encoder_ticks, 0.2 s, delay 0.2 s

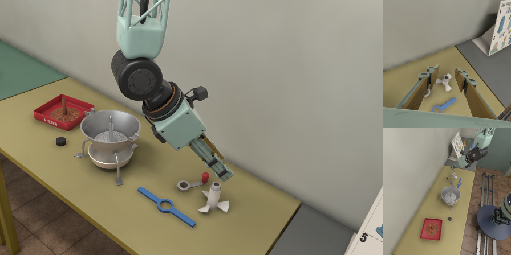R joints 5 45 139 -152 44 3, 710 -168 151, 53 -37 -76, -58 -81 0, 55. Torso joints 166. Camera 71 -470 714, 71 44 -55, 59 -80 12
2102,2565,3628,323,2548,2086,55,166

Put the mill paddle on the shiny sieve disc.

2101,2601,3623,316,2579,2106,55,166
